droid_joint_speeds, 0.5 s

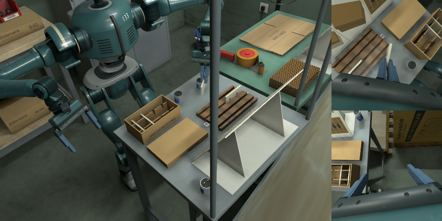R joints 76 86 -67 124 -96 69 21, 435 -334 182, 48 17 -86, 31 -95 -1, 110. L joints 99 65 -100 118 -86 61 -2, 447 203 142, 25 -36 -90, -81 -58 0, 5. Torso joints 398. Base. Camera 1169 -436 890, -63 37 -69, 59 80 -11

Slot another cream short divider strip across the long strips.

[0.00, 0.00, 0.00, 0.00, 0.00, 0.00, 0.00, 0.00, 0.04, -0.48, -0.02, 0.27, -0.56, 0.17, 1.59, 1.00, 0.001, 0.000, 0.000, 0.000]
